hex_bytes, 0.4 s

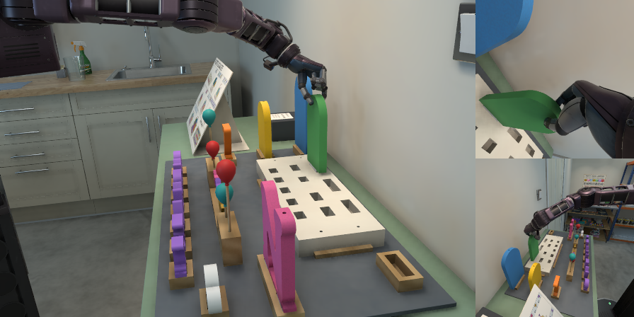R 184 234 994, 11 87 -49, 99 -3 16, 8, tips 13 25 104, 13 53 105, 6 38 53, -9 36 47, -18 35 43. Base. Camera 463, -2 36 93, 100 6 0

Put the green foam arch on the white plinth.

82C7F6849800800800FFF800800800800800800800800800800800800800800800800800800
